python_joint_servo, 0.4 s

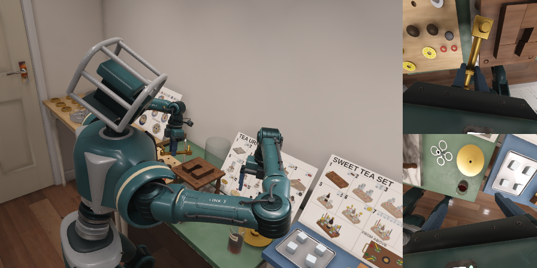R joints 105 52 -90 105 102 -99 12, 439 -233 285, 0 0 -100, 67 -74 0, 110. L joints 90 66 -86 123 -77 92 52, 347 239 205, -13 -12 -98, -9 -99 13, 19. Torso joints 353. Base. Camera -192 -808 907, 49 74 -45, 85 -52 7
right.servo_j([1.837, 0.911, -1.573, 1.837, 1.785, -1.722, 0.207])
right.gripper.move(0.110)
left.servo_j([1.579, 1.152, -1.503, 2.145, -1.351, 1.603, 0.908])
left.gripper.move(0.019)
torso.move(0.353)
base.move(0.000, 0.000, 0.000)

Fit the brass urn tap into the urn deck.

right.servo_j([1.837, 0.912, -1.573, 1.837, 1.785, -1.721, 0.206])
left.servo_j([1.613, 1.029, -1.466, 2.143, -1.290, 1.564, 1.308])
left.gripper.move(0.000)
